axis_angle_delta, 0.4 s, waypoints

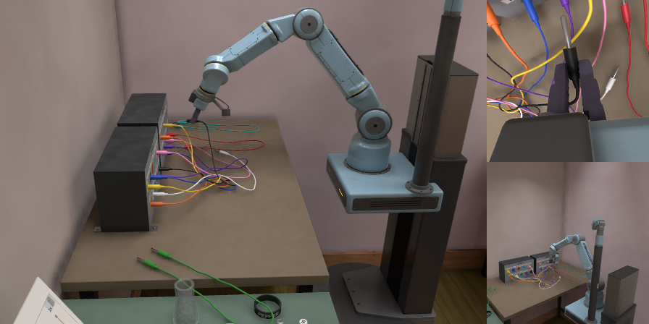R 682 -26 161, 41 -8 -91, -19 -98 0, 12. Base. Camera 621 1566 748, -6 -90 -43, -100 6 1

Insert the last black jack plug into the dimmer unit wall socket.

position: 2.6 -7.8 0.4; rotation: 0.04 0.00 1.00 9.1; gripper: 0.0
base: 0.0 0.0 0.0
